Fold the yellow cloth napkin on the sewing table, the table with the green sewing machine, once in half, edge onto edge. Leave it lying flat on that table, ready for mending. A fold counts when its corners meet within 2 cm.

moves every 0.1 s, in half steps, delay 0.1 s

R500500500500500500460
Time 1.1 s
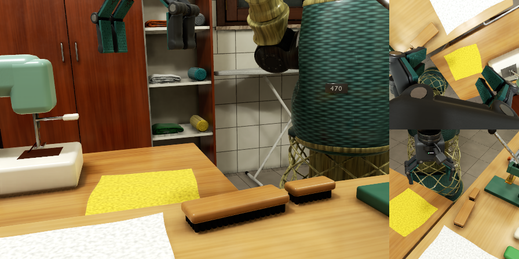C512 R478495377500600500415500553112e522400483

R505508512500494500460
R513520529500486500460
R520532546500478500462
R525542561500470500500
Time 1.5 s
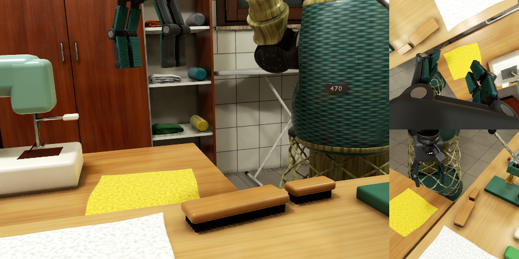C512 R480498381500600500412500547066e522398485

R526550565500466500500
R526554565500466500500
R526558562500466500500
R525562561501464499500
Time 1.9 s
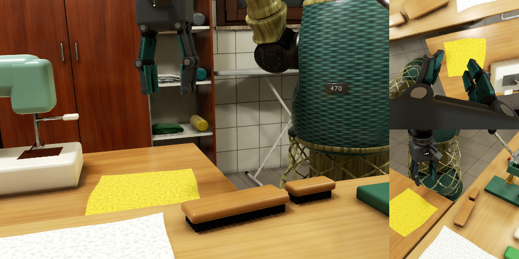C512 R486510395500600499403500524054e519394494

R521564554501466499500
R518566543500466500500
R514562530500470500500
R508552517500478500500
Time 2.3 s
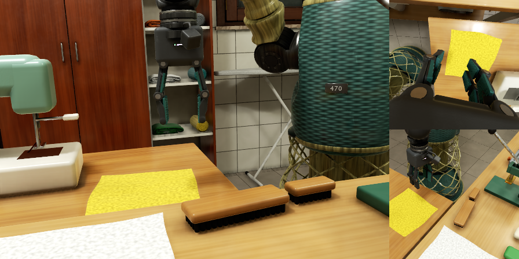C512 R490524406500600500400500498054e514393499

R502534509500486500500
R501514501
hold
hold
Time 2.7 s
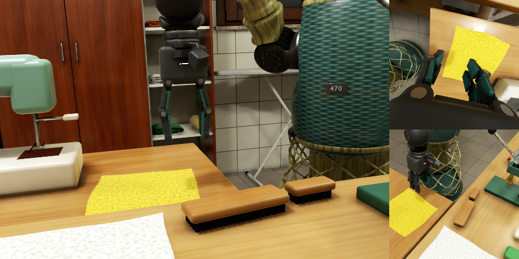C512 R491530408500600499401500489054e511396498

R501502501
R500516506
R498534510
R498552513
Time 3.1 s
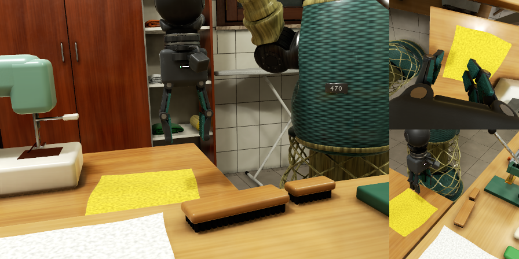C512 R491533408500600500401500489054e510396498

R499564514
R501570510
R501568507
R500560506e486528472
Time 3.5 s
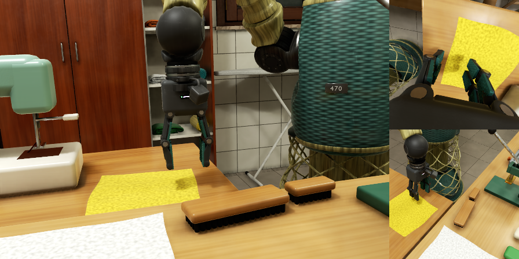C512 R490547411500600500401500489054e508401493

R498546504e488524478
R500532503e492518483
R501520499e498512489
R501510499e499506493
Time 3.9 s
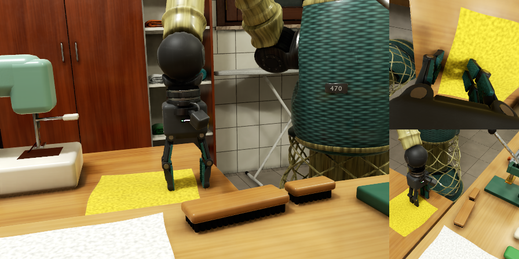C512 R490556411500600500401500489054e506406488

Re497506497
R500508500501500499500
hold
hold
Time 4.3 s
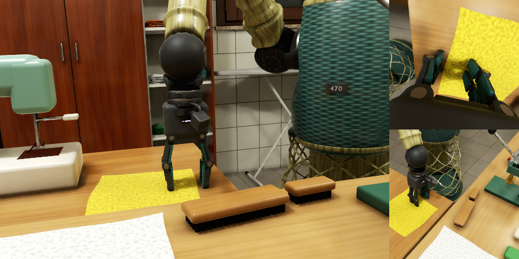C512 R490556411499600500401499490054e507406487

hold
Re470512511
Re449518521
Re442522525
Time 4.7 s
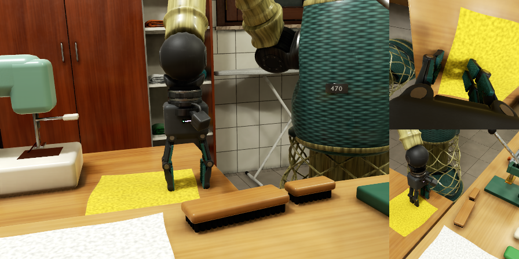C512 R490556411499600500401499490055e505406487

Re442526528
Re442528528
Re440530529
Re439534528
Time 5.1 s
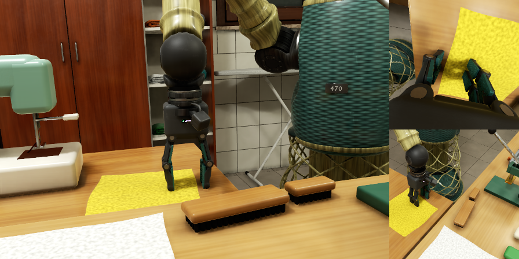C512 R490556411499600500401499490054e495410493

R507508502e455526522
R517508507500496497500e480512510
R529508511500494497500e496500504
R542508516500492497500e504496502
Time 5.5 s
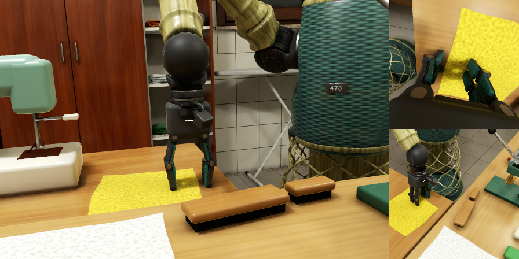C512 R492556412499600500401499488055e488414497

R546508518500492497500
R549508518502492496500
R546508518502490496500
R539508516500490497500
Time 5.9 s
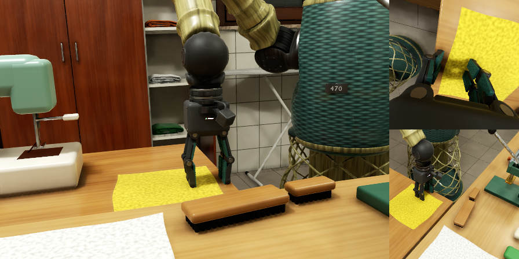C512 R500556415499600500401499483055e491411497

R536510513500494506500
R533512510498498515500
R531514507494500524500e599462451
R528516507493500531500e613468444
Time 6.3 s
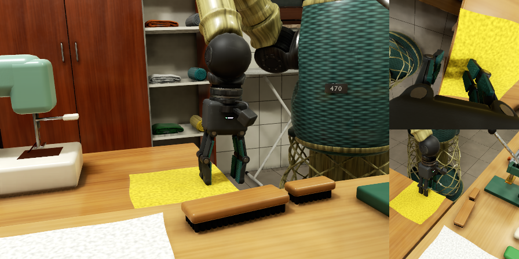C512 R508557418490599498403489479055e502405493

R525518507494500535500e624476440
R525516507492500536500e628486439
R521516505492500536500e624498440
R515516505492500536500e608510443
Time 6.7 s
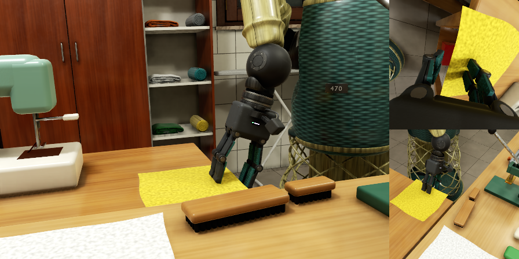C512 R513558419466594492408466480055e529399481

R511516503492500536500e579520450
R510516502492498536500e545530454
R506512500492498536500e518536457
R503504500492500536500e502536460
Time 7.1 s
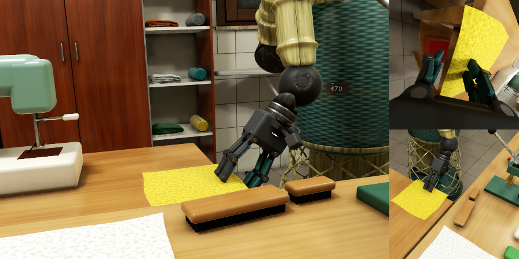C512 R515561420439578486424437483055e547402470

R493500490492500536500e498542459
R486498475491500538500e504548453
R489492464491500532500e499544460
R499480460494500524500e490528477
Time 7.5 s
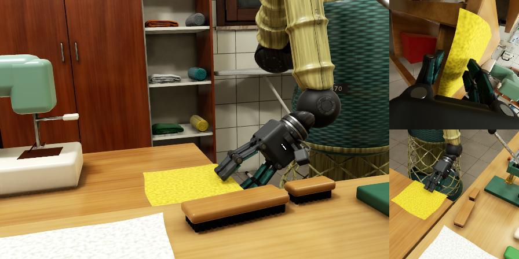C512 R514561417422561483441420487054e548411461

R506470471496500517500e472512496
R511468488e471496510
R510470496e488484516
R510474499
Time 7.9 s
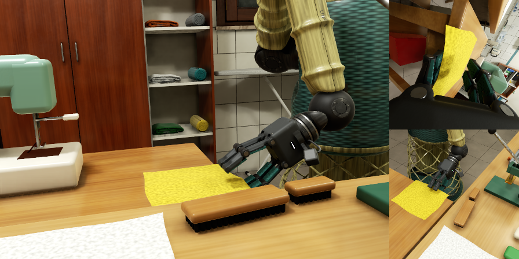C512 R515556411415550481451413489054e543415459

R506484500
hold
hold
hold
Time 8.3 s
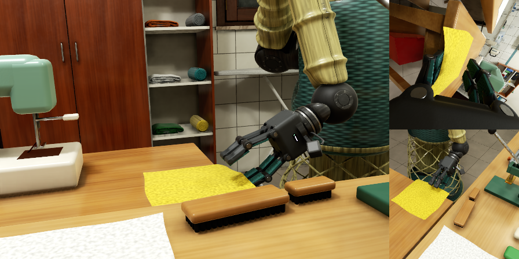C512 R516552411415550481451413489054e544412461

R501500499500500500460
R500500500500500500460
R500500500500500500460
R500500500500500500462
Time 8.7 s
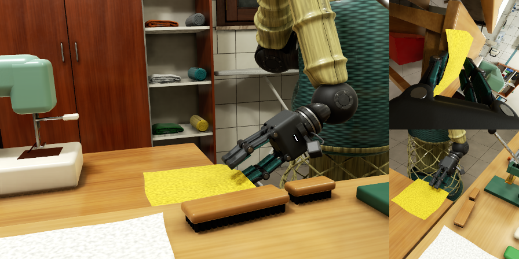C512 R516552411415550481451413489026e544412461

hold
hold
hold
R493494498502500490500
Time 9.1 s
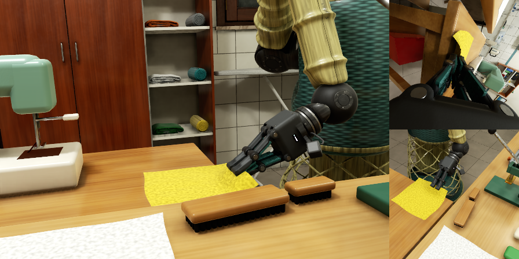C512 R516552411415550481451413489002e544412461

R483486496506500473500
R472480496508500464500
R466480493508500461500
R464480490508500461500e382486579
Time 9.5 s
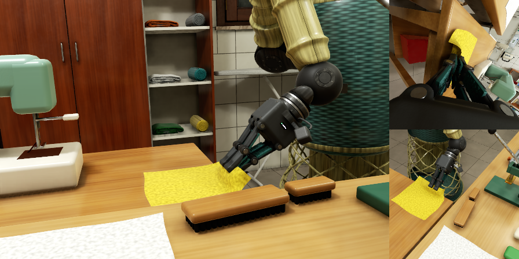C512 R511549410427566484436425486002e532407470

R462480491509500462500e382496579
R458482492508500464500e387508578
R457486491506500462500
R458488489508500461500
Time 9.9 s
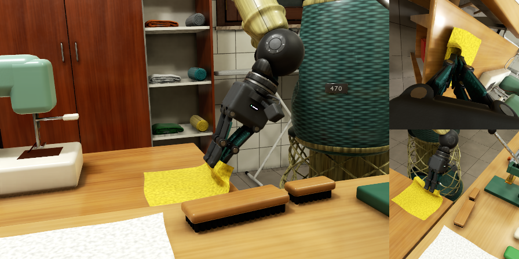C512 R503546408448585489417447482002e507406487

R458490489509498462500
R457494491509498462500
R459496491509500462500
R471498494506500473500
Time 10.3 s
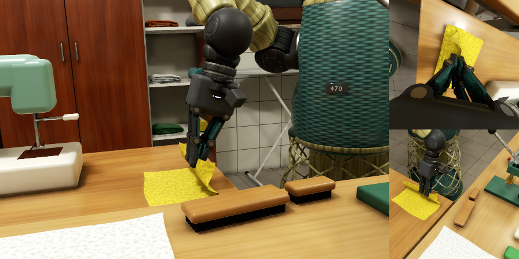C512 R493544406475597495406474479002e484414501

R487498498502500487500
hold
hold
hold
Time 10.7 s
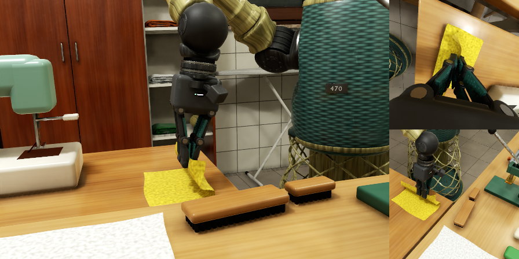C512 R491543406484599496404483478002e476421505

R500502500
hold
hold
hold
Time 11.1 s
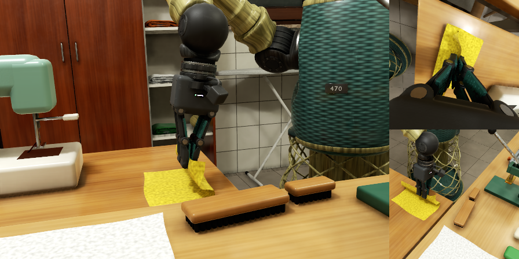C512 R491544406483599496404483478002e476421505

hold
R486500496e491508502
R471504491500502500500e486514502
R465510491e486516499
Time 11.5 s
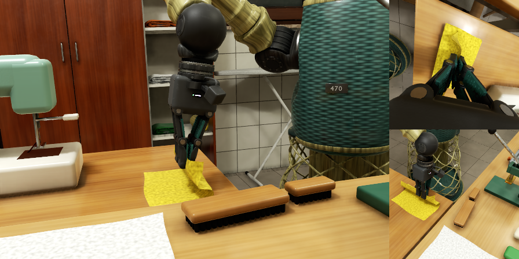C512 R489544405483599496404483478002e476421505

R465516491499502501500e489516497
R469520493e490518495
R473522494500502500500e489520494
R480522496502502493500
